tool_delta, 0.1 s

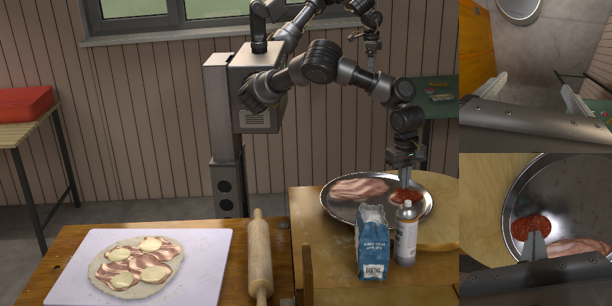R 455 788 1351, 1 100 -1, -95 1 -32, 2. L 550 670 2163, 0 100 0, 20 0 98, 110. Base. Camera 978, -4 43 90, 100 9 0

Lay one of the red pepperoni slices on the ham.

R499521460499499500498 L500500500 B500500500
